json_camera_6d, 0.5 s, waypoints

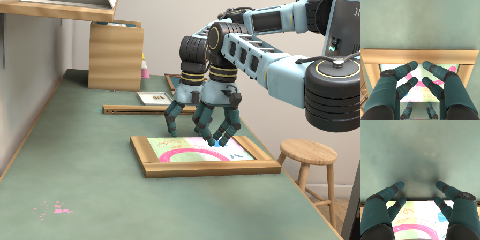R 17 29 1128, -10 94 31, 95 0 30, 60, tips 18 -38 131, 19 38 131, -19 38 131, -19 -38 131. L 77 39 930, -10 95 31, -96 -1 -29, 8, tips 19 12 131, 19 -12 131, -19 -12 131, -19 12 131. Base. Camera 396, 10 -95 -31
{"right": {"position": [0.017, 0.029, 1.128], "rotation": [-0.279, -0.330, 0.902, 0.955, 0.005, 0.297], "gripper": 0.060, "thumb": [0.018, -0.038, 0.131], "index": [0.019, 0.038, 0.131], "middle": [-0.019, 0.038, 0.131], "ring": [-0.019, -0.038, 0.131]}, "left": {"position": [0.077, 0.039, 0.930], "rotation": [0.275, 0.326, -0.905, -0.956, -0.007, -0.293], "gripper": 0.008, "thumb": [0.019, 0.012, 0.131], "index": [0.019, -0.012, 0.131], "middle": [-0.019, -0.012, 0.131], "ring": [-0.019, 0.012, 0.131]}, "base": [0.000, 0.000, 0.000]}

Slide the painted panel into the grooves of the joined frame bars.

{"right": {"position": [0.019, 0.031, 1.123], "rotation": [-0.279, -0.329, 0.902, 0.955, 0.004, 0.297], "gripper": 0.059, "thumb": [0.018, -0.037, 0.131], "index": [0.019, 0.038, 0.131], "middle": [-0.019, 0.038, 0.131], "ring": [-0.019, -0.038, 0.130]}, "left": {"position": [0.077, 0.039, 0.930], "rotation": [0.275, 0.325, -0.905, -0.956, -0.007, -0.293], "gripper": 0.008, "thumb": [0.019, 0.012, 0.131], "index": [0.019, -0.012, 0.131], "middle": [-0.019, -0.013, 0.131], "ring": [-0.019, 0.013, 0.131]}, "base": [0.000, 0.000, 0.000]}
